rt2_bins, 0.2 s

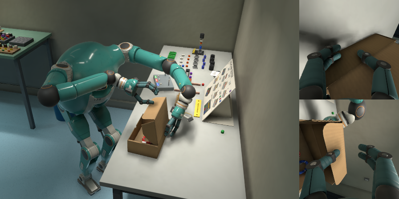R 580 -38 247, 86 43 -28, 24 13 96, 45, tips 0 -32 145, 12 30 147, -12 31 147. L 658 6 45, -3 -54 -84, 20 -83 53, 40, tips 0 29 145, 12 -28 147, -12 -28 146. Base. Camera 1321 -891 943, -56 63 -53, 73 68 3

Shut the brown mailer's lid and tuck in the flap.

0 128 128 128 128 128 128 159 128 128 128 128 128 128 128 128 128 128 128 128 128 128 128 172 128 128 128 128 128 128 128 128 128 128 128 128
